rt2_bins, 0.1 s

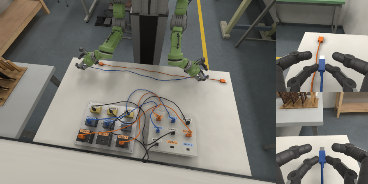R 341 -427 891, 1 -86 -51, -100 0 -1, 36, tips 18 -26 131, 18 26 131, -18 13 146, -18 -13 146. L 337 401 890, -4 86 -51, 100 4 0, 36, tips 18 26 130, 18 -26 131, -18 -13 146, -18 13 147. Base. Camera 864 65 1580, -46 -9 -89, -14 99 -3

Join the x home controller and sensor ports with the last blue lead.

0 136 132 140 134 122 122 183 128 128 128 128 128 128 128 128 128 128 128 128 135 126 138 121 122 134 182 128 128 128 128 128 128 128 128 128 128 128 128 128 128 128
